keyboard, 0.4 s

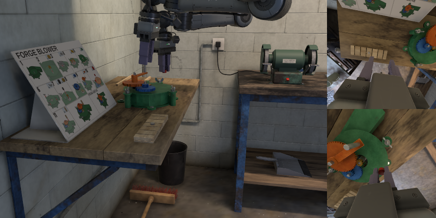R 3 232 1380, 1 100 1, 72 -1 69, 18. L -60 147 1061, -12 99 3, 23 0 97, 44. Base. Camera 1217, 0 29 96, 100 0 0

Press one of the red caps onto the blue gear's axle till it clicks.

R> a57 f3 s66 q14 j1 x17
